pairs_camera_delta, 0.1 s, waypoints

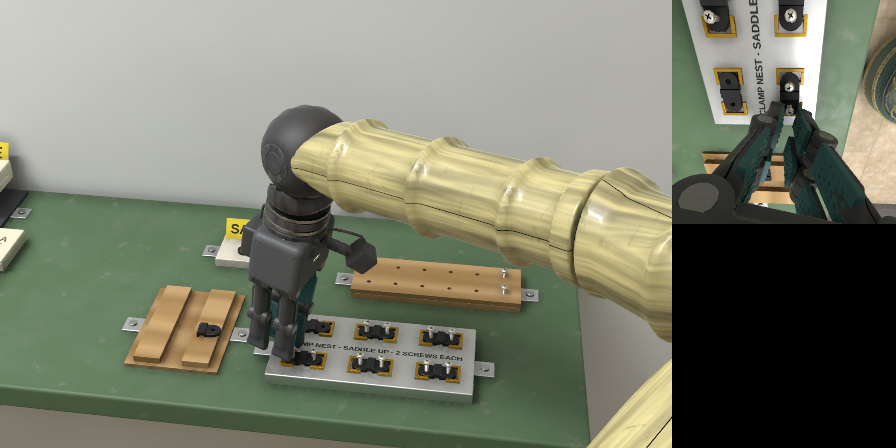R -63 115 1094, -16 79 59, -43 48 -76, 12. Camera 1533, 0 -84 -54

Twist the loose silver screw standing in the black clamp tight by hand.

position x=-1 y=+5 z=-6 rotation rx=+0.1 ry=-20.7 rz=-13.2
